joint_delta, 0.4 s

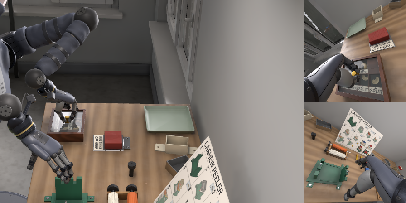R joints 63 70 -27 107 73 -96 25, 503 -404 215, 0 0 -100, 100 0 0, 96, tips 15 -12 123, 21 106 124, 4 106 125, -13 107 122, -28 104 102. L joints 116 14 -113 138 83 -98 163, 354 99 49, 3 1 -100, -72 -69 -3, 6, tips 14 -36 123, 23 -53 124, 5 -62 125, -10 -43 56, -22 -42 51. Torso joints 553. Base. Camera 988 -1451 1121, -17 85 -51, 97 23 6

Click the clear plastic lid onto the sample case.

R498501500501500502500500 L510507513501514495491494t502481493i498507497m500512496r500501500l501500500 T501 B500500500
